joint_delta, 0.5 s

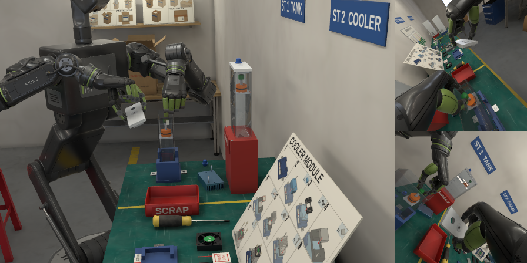R joints 74 57 -55 115 75 -53 0, 523 -153 1046, 43 14 -89, 53 76 38, 28, tips 14 17 124, 14 76 125, 7 45 62, -10 43 56, -22 41 51. L joints 64 21 -44 107 61 -91 26, 471 10 983, -7 -11 -99, -74 67 -2, 3, tips 16 -34 124, 17 -60 125, 7 -45 62, -10 -42 56, -22 -42 50. Torso joints 356. Base. Camera 1565 -891 1389, -69 65 -31, 69 72 -3

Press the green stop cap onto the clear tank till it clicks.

R500500500500500500500485t501521496i503480496m500500500r500500500l501500500 L491504498503495506498497t502485495i502516494m500500501r500499500l501500500 B500500500
